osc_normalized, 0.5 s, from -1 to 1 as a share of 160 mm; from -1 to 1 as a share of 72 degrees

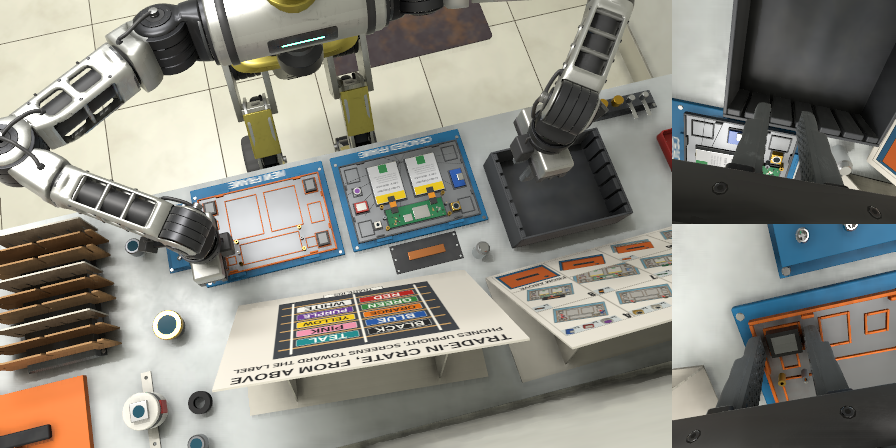R 392 -241 15, 0 0 -100, -100 0 0, 34. L 381 325 96, 0 0 -100, 100 -1 0, 24. Base. Camera 668 -67 989, -29 5 -96, 25 97 -2

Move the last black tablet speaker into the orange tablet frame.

[0.000, 0.013, 0.064, 0.000, 0.000, 0.000, 0.63, 0.000, 0.000, 0.000, 0.000, 0.000, 0.000, 0.56, 0.000, 0.000, 0.000]
